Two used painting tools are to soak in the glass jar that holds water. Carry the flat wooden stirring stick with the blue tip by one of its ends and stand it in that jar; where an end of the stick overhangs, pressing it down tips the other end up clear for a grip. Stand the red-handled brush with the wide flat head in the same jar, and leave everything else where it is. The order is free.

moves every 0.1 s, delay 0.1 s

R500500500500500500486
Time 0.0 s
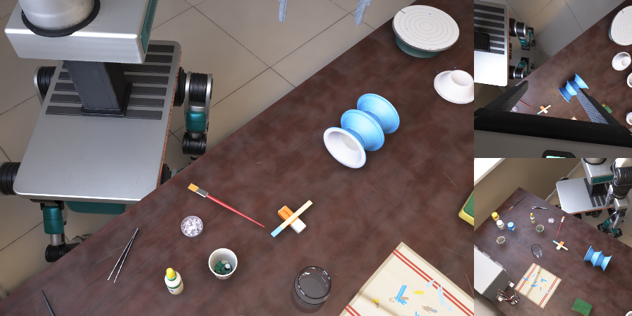C558 R539639412500600500600500496128e457536425

R500504497
R500509491500501500479
R500519481499503500500
R500527472497507501486
R501536462494512501500
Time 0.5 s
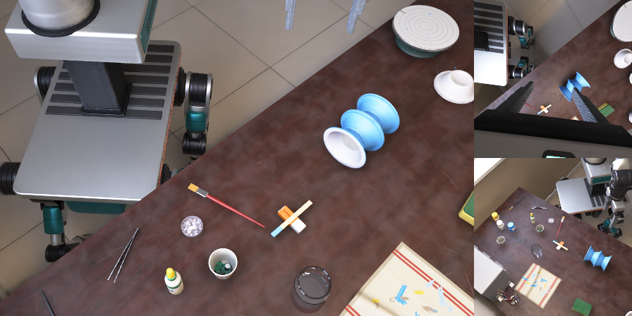C558 R539644407500600499600500492087e460538424

R500542455492517501486
R500546450491520501500
R500548448490522502486
R500548448490523503500
R499548449490523504487
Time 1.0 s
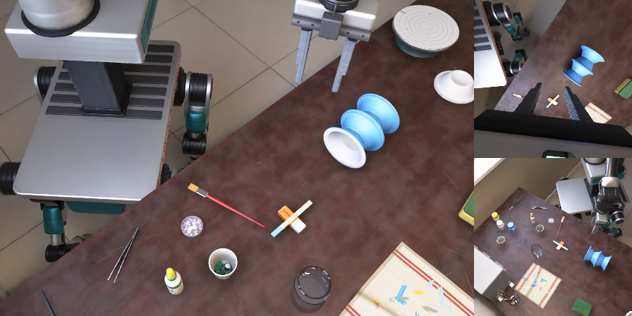C558 R539663387494599487593501464059e472548420

R499548449491522504500
R498548449491522505486
R498549450491522505500
R498549451491522505500
R498547455493518505500
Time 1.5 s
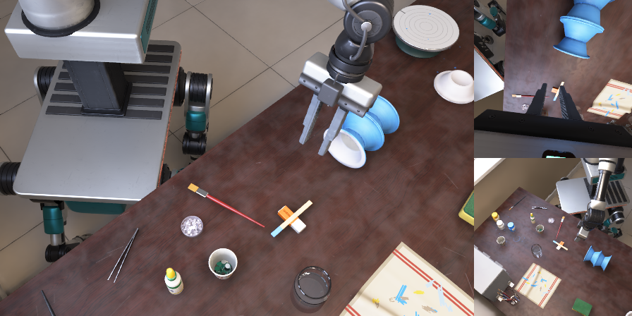C558 R538684365481596479576501435032e487568415

R499542460495513504500
R500534469497508502500
R500525477
R500516486
hold
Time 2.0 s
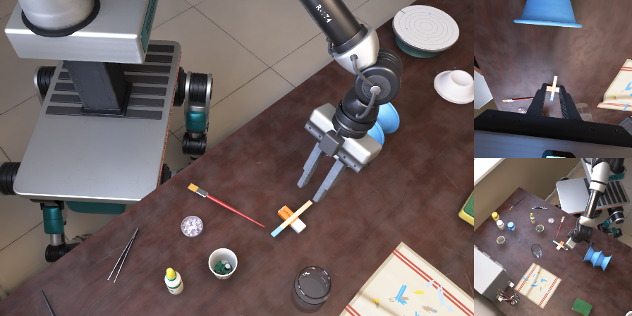C558 R538698352474594477567501425032e493586408

hold
hold
R501501500
R501507500
R501514500
R500521501
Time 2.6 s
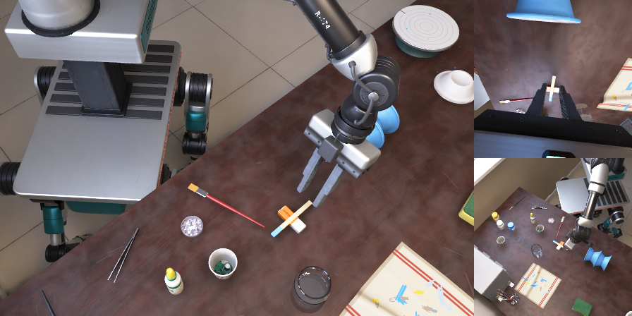C558 R538700351475594477567500426032e493587407

R500524501
R500522501
R500519500
R501513500
R500508500
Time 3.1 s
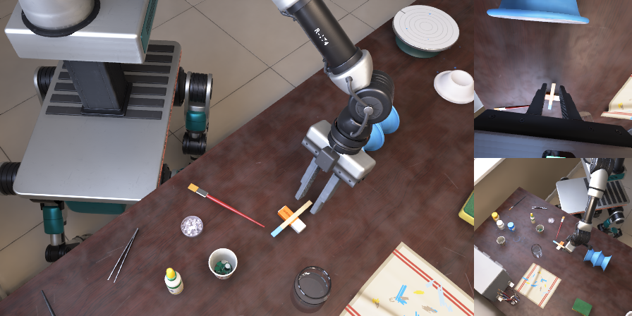C558 R538709352474594477567500426032e494593407

R500504500
hold
hold
R500500500500499500468
hold
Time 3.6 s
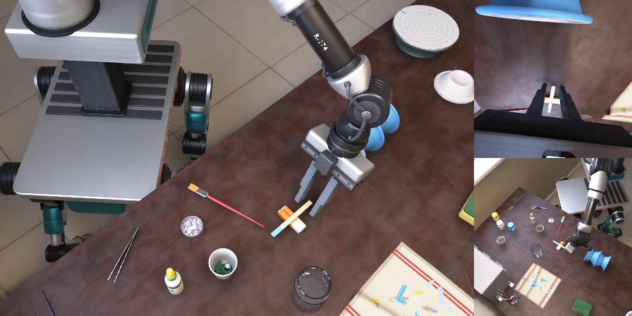C558 R538711351475594477567500426032e495594406

hold
hold
hold
hold
R500492499
R500482499
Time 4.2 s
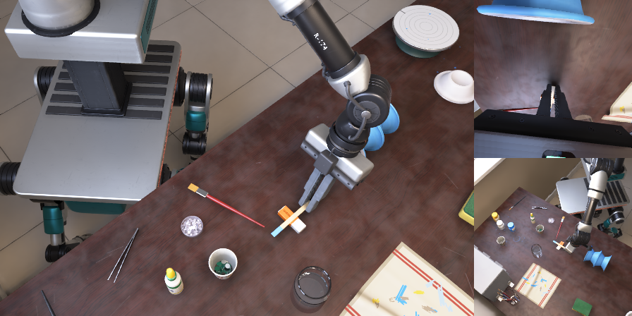C558 R538710351475594477568500426009e494594407

R501467498503502497500
R502457496506504493500
R502449492512508486500
R504446489517511480500
R505446484520514475500
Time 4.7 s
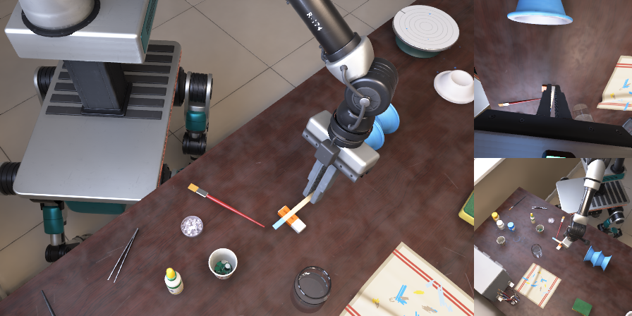C558 R539692349487598489562499421009e487577400

R507448478520514472500
R507451471519515470500
R507453465517515469500
R507457459516515469500
R507461454515514468500
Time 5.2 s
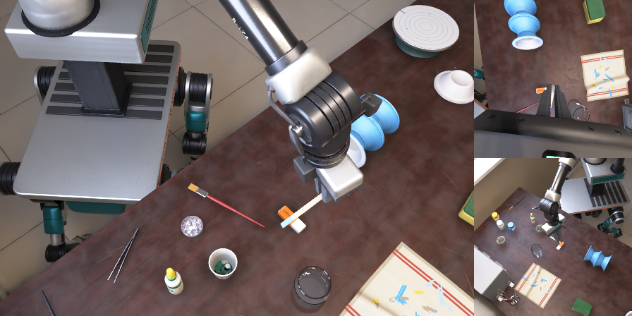C558 R542672337529595514543500410009e465563381

R506468449513514467500
R505474445511514467500
R503482445509513471500
R503489448507511476500
R501496458504507484500
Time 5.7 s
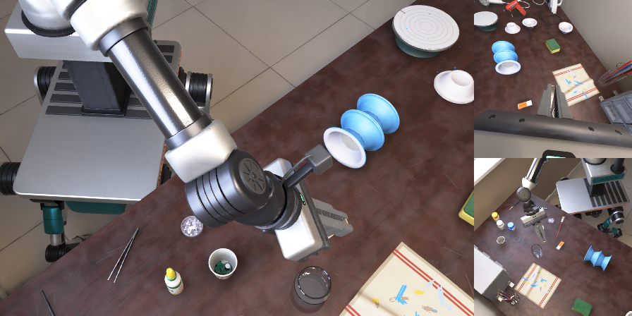C558 R544661315569570518525500403009e445569362

R500500469502504491500
R500502483
R500502492
hold
hold
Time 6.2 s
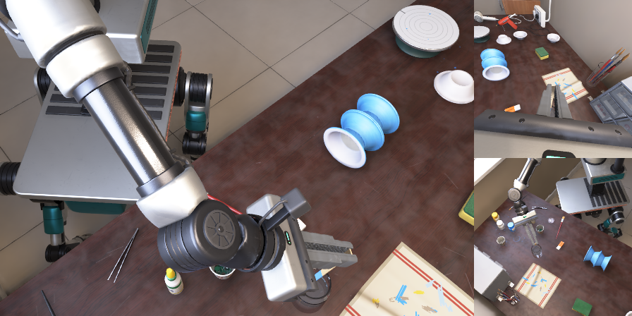C558 R544661307575564517522500402009e442575357

hold
R499508500
R497516500
R495528499
R493536498500500499500
R492542497
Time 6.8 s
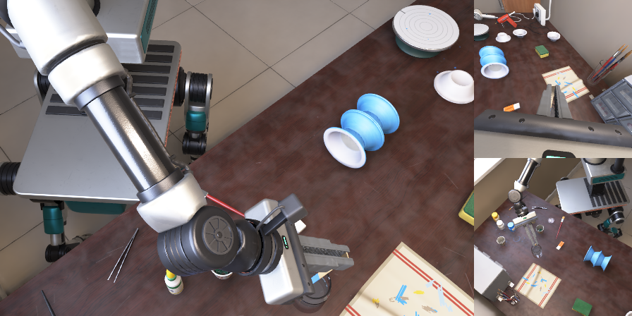C558 R543667307575565517522500402009e442580355

R492544497
R493539498
R494532498
R496523499
R497516499
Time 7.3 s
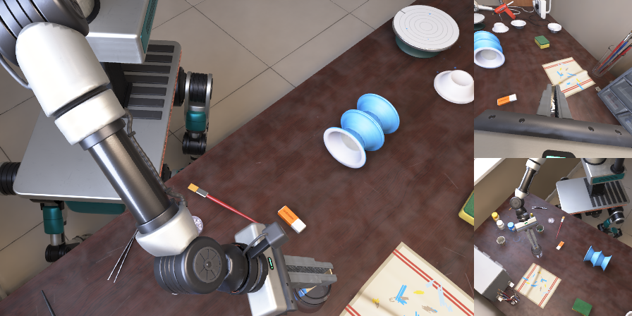C558 R540683306575564517522500402009e441590351

R498511500
R499506500
hold
R500501500
hold
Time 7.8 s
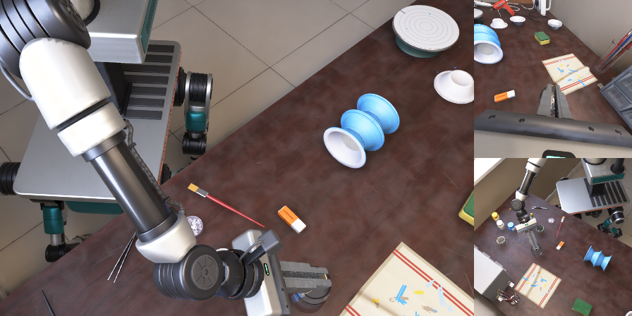C558 R539687306575564517522500402009e441591351

hold
R500500500500500500513
hold
hold
hold
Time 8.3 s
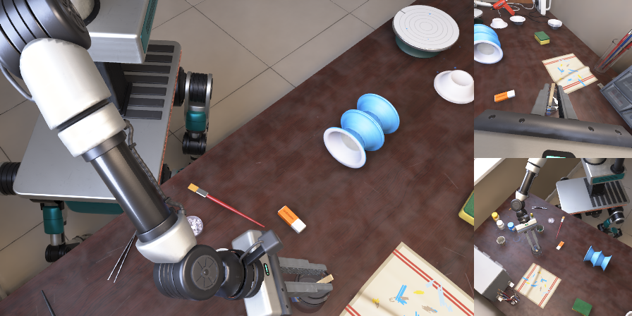C558 R539687306575564517522500402022e441592351

hold
hold
R496493500
R491485502500501501500
R482476507499503506500
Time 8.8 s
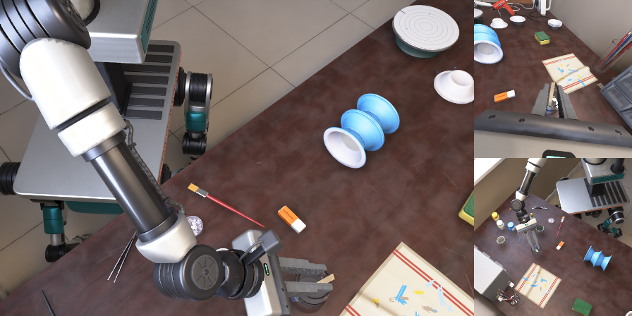C558 R539686306575564517522500402022e440589351

R474473515498507512500
R468479524498512521500
R466488531498516528510
R466498535499519533500
R466504537499520534500
